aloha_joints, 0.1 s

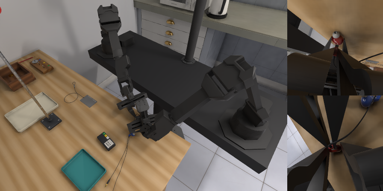R joints 60 41 83 25 24 150, 330 71 14, 13 57 -81, 94 -32 -7, 19. L joints 34 35 103 70 61 -129, 337 84 36, -37 -74 -56, 90 -43 -2, 5. Camera 651 428 688, -48 -48 -73, -69 72 -2
[0.589, 0.608, 1.795, 1.223, 1.060, -2.251, 0.08, 1.050, 0.717, 1.445, 0.433, 0.416, 2.625, 0.28]

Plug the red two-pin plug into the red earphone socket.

[0.590, 0.612, 1.794, 1.224, 1.060, -2.252, 0.01, 1.050, 0.717, 1.445, 0.433, 0.416, 2.625, 0.26]
